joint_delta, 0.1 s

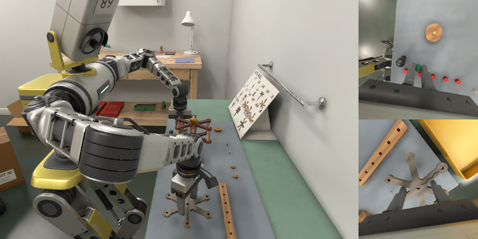R joints 104 45 -125 114 -91 63 -83, 390 -194 844, 0 0 -100, -51 -86 0, 62. L joints 94 72 -118 119 79 -68 -41, 350 312 819, 0 0 -100, 100 0 0, 16. Torso joints 386. Base. Camera 383 -717 1386, -3 90 -44, 100 3 0

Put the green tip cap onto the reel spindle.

R501500500500500501500495 L569525530531559421487484 B500500500
